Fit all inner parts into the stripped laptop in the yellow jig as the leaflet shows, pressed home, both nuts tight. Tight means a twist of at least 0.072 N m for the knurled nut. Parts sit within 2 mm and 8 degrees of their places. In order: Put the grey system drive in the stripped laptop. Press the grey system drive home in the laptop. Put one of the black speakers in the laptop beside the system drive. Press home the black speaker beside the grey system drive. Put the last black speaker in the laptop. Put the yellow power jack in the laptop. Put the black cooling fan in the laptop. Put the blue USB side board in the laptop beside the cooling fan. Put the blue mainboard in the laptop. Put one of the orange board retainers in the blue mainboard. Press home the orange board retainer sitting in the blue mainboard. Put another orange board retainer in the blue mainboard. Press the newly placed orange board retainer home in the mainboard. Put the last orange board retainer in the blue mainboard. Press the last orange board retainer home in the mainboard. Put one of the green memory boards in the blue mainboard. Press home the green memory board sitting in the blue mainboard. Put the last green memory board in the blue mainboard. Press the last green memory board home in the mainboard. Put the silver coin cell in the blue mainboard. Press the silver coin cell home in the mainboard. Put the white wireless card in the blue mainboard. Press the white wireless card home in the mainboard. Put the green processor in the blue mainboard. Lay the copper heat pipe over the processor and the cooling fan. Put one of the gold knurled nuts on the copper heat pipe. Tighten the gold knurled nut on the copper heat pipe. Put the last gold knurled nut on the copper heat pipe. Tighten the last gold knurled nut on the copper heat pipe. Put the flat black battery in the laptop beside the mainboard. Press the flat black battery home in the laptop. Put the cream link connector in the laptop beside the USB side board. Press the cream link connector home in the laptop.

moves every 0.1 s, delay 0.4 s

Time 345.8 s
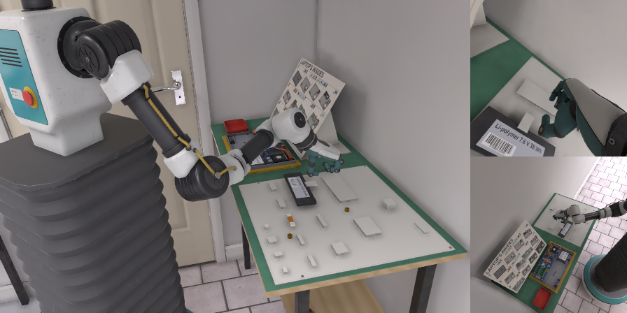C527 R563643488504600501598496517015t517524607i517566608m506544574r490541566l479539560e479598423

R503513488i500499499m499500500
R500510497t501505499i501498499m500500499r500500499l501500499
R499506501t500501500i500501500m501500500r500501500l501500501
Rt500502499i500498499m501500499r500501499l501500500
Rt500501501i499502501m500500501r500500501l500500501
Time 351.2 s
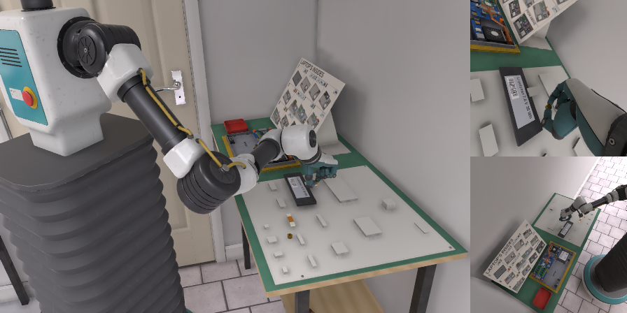C527 R549644489502600501557498582002t518534606i518558608m506543568r490541561l479540555e483589407

R491499509499492500500
R496499504500496500500
hold
hold
Rt500502500i501497499
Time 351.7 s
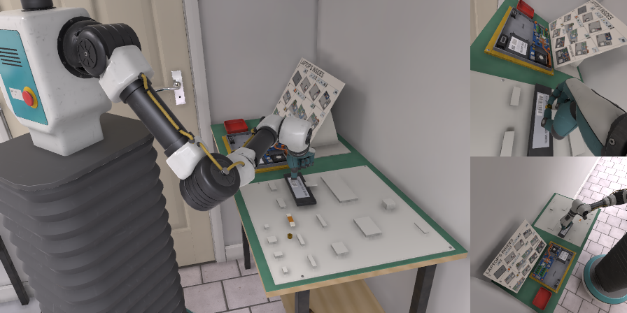C527 R538644500501600500522500598002t518534606i518558608m506543568r490541561l479540555e482593415

hold
B504503499
B511508498
B519513496
R499499505 B527518495
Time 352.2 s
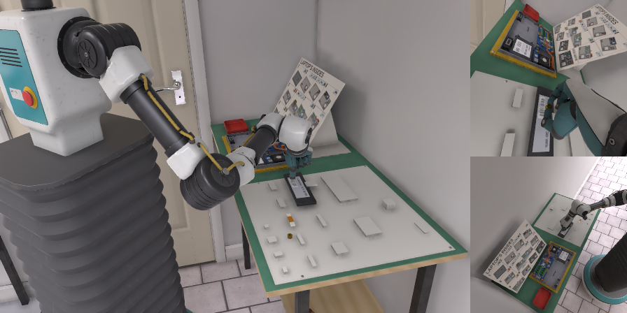C527 R537644500501600500520499598002t517534606i518558608m506543568r490541561l479540555e483593415

B533523493
B538527492
B543530492
B547533491
B548534490
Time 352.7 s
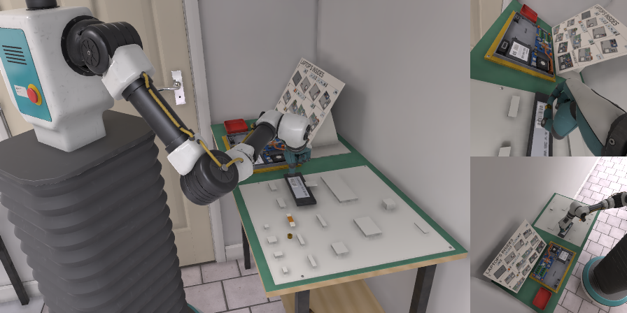C527 R538644509501600501521499598002t517534606i519558608m506543568r490541561l479540555e482594428

B549534490
B548533490
B547532490
B543530491
B538527493
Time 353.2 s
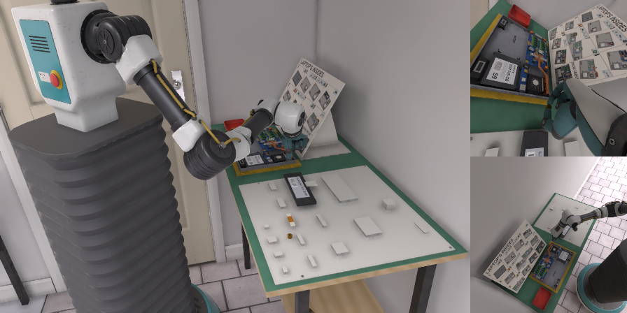C527 R539644535501600500524499597002t517534606i519558608m506543568r490541561l479540555e480593455

B533523494
B527518495
B520514496
B512508497
hold
